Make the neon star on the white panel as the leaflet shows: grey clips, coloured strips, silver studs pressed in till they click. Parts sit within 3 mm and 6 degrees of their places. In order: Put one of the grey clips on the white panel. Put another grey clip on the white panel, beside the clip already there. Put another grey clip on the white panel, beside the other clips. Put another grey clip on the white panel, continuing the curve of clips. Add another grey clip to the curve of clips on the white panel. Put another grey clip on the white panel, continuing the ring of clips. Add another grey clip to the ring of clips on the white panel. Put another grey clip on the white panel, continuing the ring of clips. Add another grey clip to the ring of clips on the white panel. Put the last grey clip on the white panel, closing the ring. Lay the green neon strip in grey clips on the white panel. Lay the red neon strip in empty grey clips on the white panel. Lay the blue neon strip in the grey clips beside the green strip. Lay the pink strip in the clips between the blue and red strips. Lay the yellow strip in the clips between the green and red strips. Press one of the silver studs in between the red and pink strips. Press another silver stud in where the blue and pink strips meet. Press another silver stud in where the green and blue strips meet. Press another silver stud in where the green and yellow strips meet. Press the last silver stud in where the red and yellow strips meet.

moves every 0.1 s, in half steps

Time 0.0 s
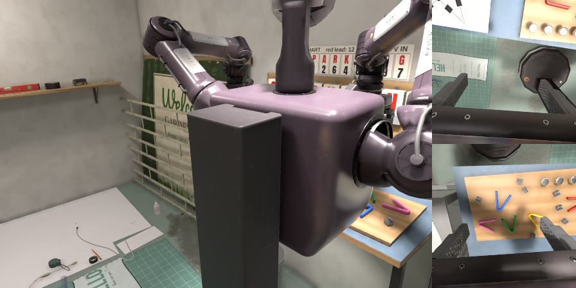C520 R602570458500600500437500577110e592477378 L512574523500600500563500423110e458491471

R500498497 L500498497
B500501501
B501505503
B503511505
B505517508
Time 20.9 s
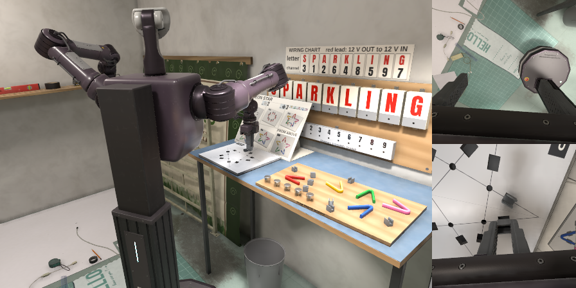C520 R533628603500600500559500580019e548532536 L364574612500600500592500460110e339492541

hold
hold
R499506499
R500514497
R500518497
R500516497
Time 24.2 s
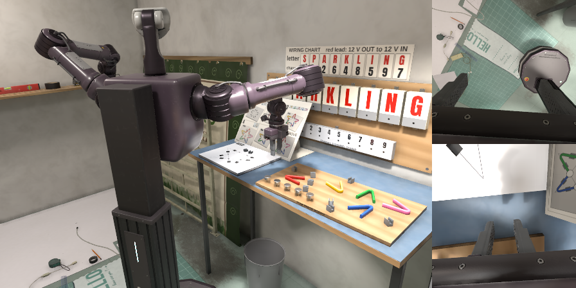C520 R559623565500600501582499558029e569531494 L364574612500600500592500460110e339492542

R549500420497516500500
R546500426499518499500
R540504437499518499500
R530508451500518500500
R517512469500514500500
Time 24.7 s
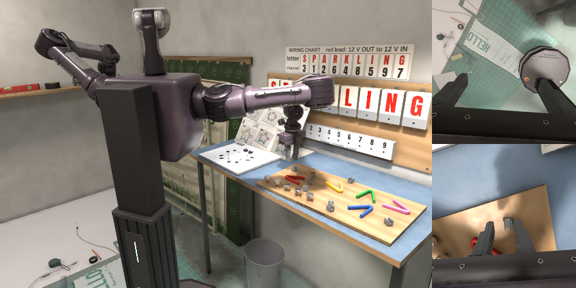C520 R573624544500600500591500542029e570537474 L364574612500600500592500460110e339492542

R508516485499508499500
R501512496499504499500
R499506499
hold
hold
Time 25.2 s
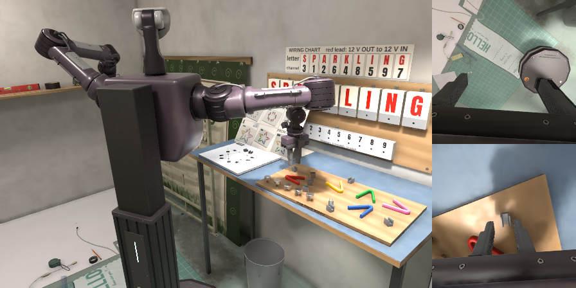C520 R574626542500600500592500538029e570538473 L364574612500600500592500460110e339492542

hold
R497510500
R500522503e500496506
R501526501
R501520501
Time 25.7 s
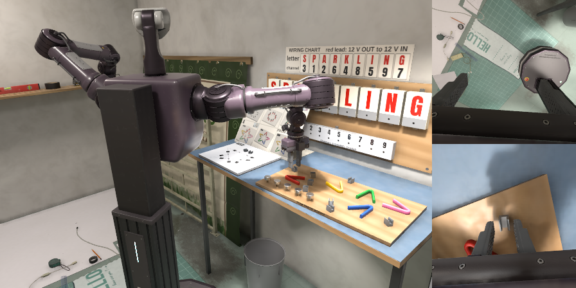C520 R575630542500600500592500538029e570537474 L364574612500600500592500460110e339492542

R499512499
hold
hold
R496500499500500500471
hold
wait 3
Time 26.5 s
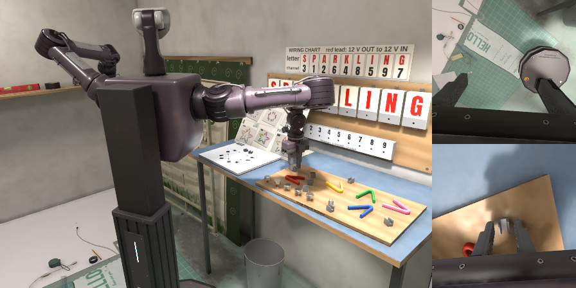C520 R575632542500600500592500538029e570537475 L364574612500600500592500460110e339492542

hold
hold
hold
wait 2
R497480500
R496460502
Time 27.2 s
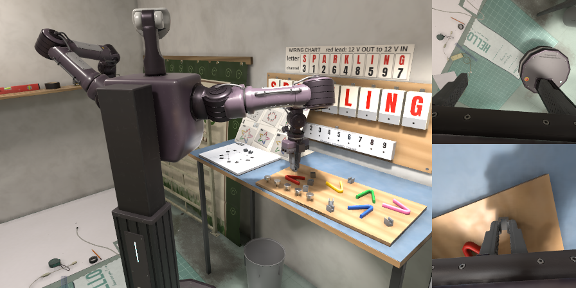C520 R575630542500600500592500538015e570537474 L364574612500600500592500460110e339492542

R485454511500496500500
R472458526500492500500
R456474544500492500500
R443492559500492500500
R436500566500492500500
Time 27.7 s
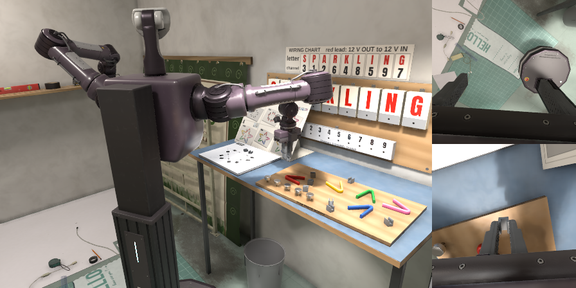C520 R566622552500600500590500544015e570533482 L364574612500600500592500460110e339492542

R433500569500492500500e493478577
R431500569500492500500
R431500572500494500500
R429500571501494501500
R432500571503492500500
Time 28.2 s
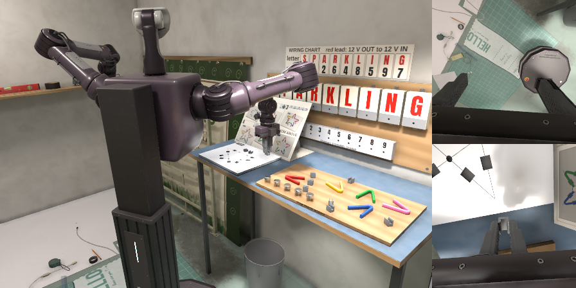C520 R550622570500600499587500549015e566529506 L364574612500600500592500460110e339492542

R435504568501492499500
R440508562500492500500
R453516547501492501500e473504551
R467524532501492501500
R480524517500494500500
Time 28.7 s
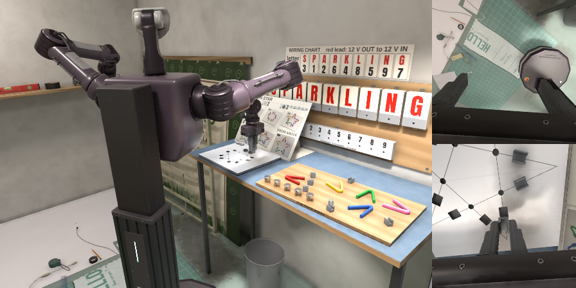C520 R534625586500600500583500556015e558529523 L364574612500600500592500460110e339492542

R492520506501494499500
R496512502
hold
hold
R500506497
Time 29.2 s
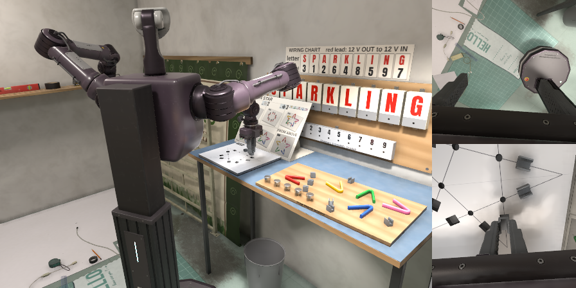C520 R533628587500600500581499558015e557530525 L364574612500600500592500460110e339492542

R503514497
R501516499
R499514499
R496514499
R497514500
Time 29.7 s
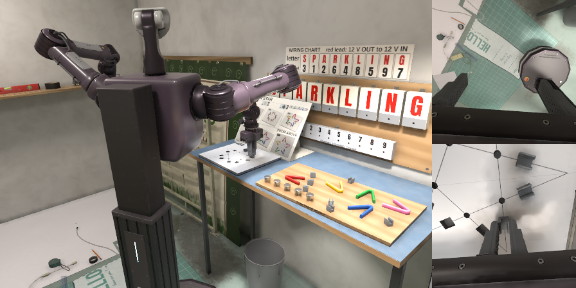C520 R534632587500600500581500558015e557532525 L364574612500600500592500460110e339492542

R499512499
R499512499
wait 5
R499502499
hold
hold
R499502499500500500510
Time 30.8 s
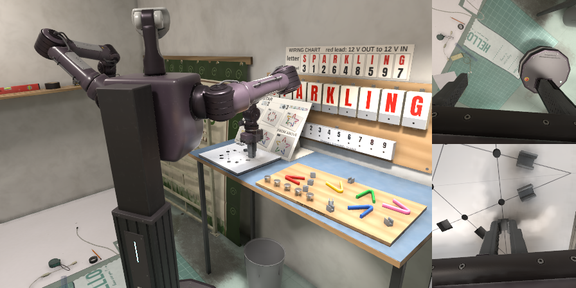C520 R534634587500600500581500558015e557533526 L364574612500600500592500460110e339492542

hold
hold
hold
hold
hold
R497490500
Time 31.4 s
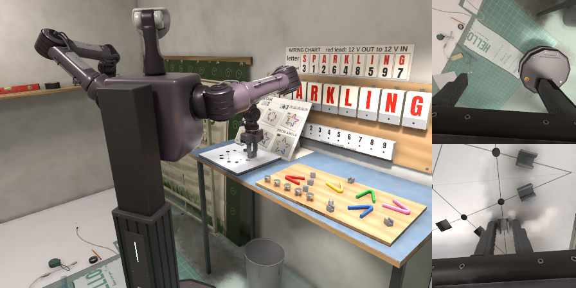C520 R534634587500600500581500558025e557533526 L364574612500600500591500460110e339492542

R497472500
R504456493500506500504
R516448482500518500500
R532458467500528500500
R549480450500532500500
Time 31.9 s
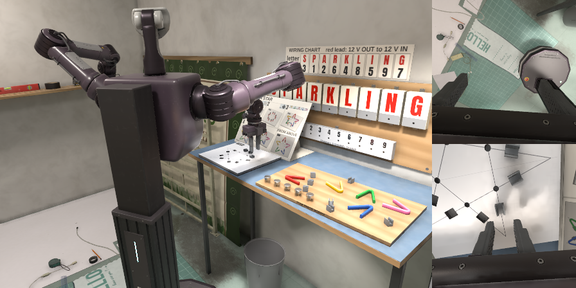C520 R538624583500600500588500548029e561529519 L364574612500600500592500460110e339492542

R562496442500536500500
R570500436499538499500
R571502432499536499500e526506419
R570502433500536500500e522508418
R570498433500538500500e516512421
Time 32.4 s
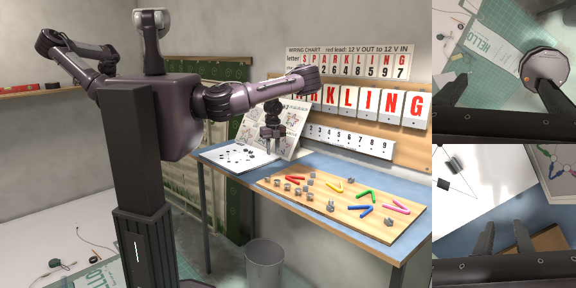C520 R558623566500600500599500515029e568531498 L364574612500600500591500460110e339492542

R571500432500536500500
R571500435500536500500
R572500433499538499500
R571500432499536499500
R570500433500536500500
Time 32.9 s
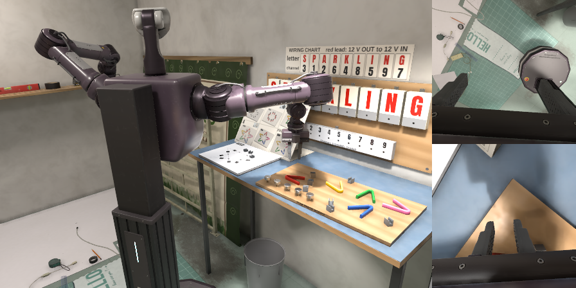C520 R578623548500600500598500480029e570536478 L364574612500600500592500460110e339492542

R570500433500536500500
R572498433499536499500
R572498433499536499500
R570500433499538499500
R570500433501538499500
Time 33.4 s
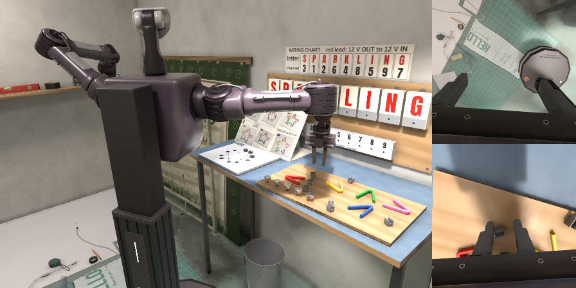C520 R599623529500600500585500447029e568540465 L364574612500600500592500460110e339492542

R571500432501536499500
R568500435499536499500
R563500441499536499500
R552500450500534500500
R539504462500530500500
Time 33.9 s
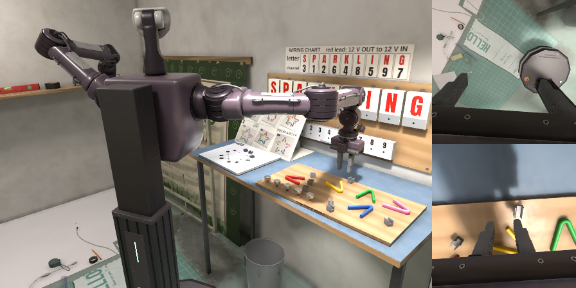C520 R618623513499600500561501421029e567542461 L364574612500600500592500460110e339492542

R524510476500522497500
R509516487500512497500
R500514494499506499500
hold
hold
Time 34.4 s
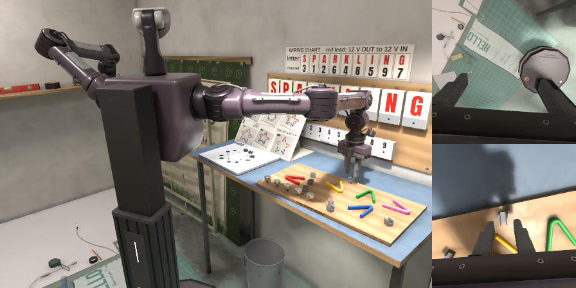C520 R622626509500600500552500414029e567542462 L364574612500600500592500460110e339492542

hold
hold
hold
R494498498
hold
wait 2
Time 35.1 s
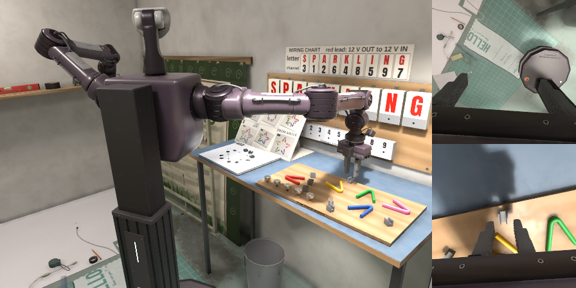C520 R621626509500600500552499415029e567542461 L364574612500600500592500460110e339492542

R499512501500502500500
R502522504
R500524503500502500500
R499522501
R497512500
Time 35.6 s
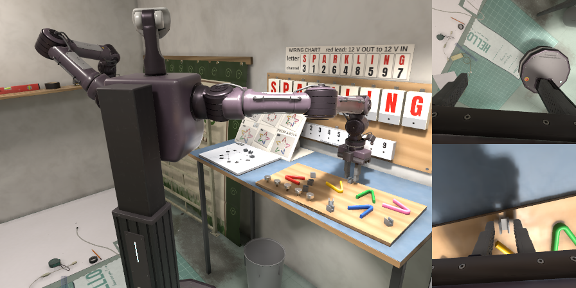C520 R622631510500600499551499414029e568542464 L364574612500600500592500460110e339492542

hold
hold
R496500499501502499471
hold
R497500497500500500500
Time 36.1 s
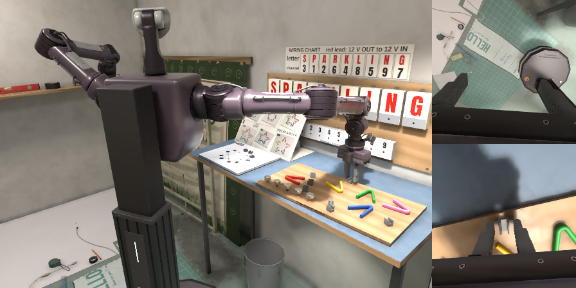C520 R622632510501600500550500413029e568543463 L364574612500600500592500460110e339492542

hold
R496498499
hold
hold
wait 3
R496480499
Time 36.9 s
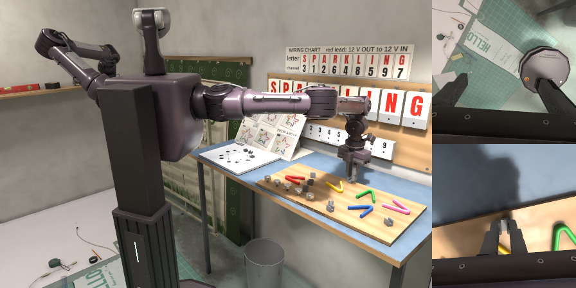C520 R622632510500600500550500414015e568542464 L364574612500600500592500460110e339492542

R494462500
R489464504500504500500
R483476507500506500500
R482482508499506501500
R484480510500506500500
